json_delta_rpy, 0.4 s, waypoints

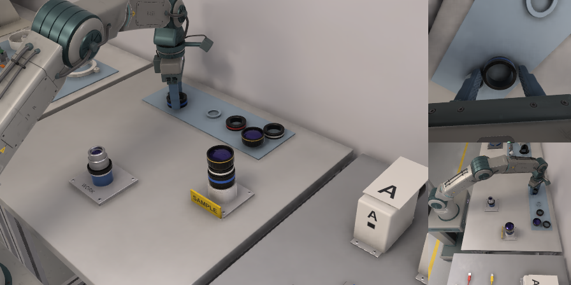R 701 147 23, 0 -1 -100, -74 -68 1, 60. Camera -23 -741 683, 56 59 -58, 70 -72 -6

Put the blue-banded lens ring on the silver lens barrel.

{"arm": {"position": {"x": 0.1, "y": -0.1, "z": 0.1}, "grip": 0.44}}
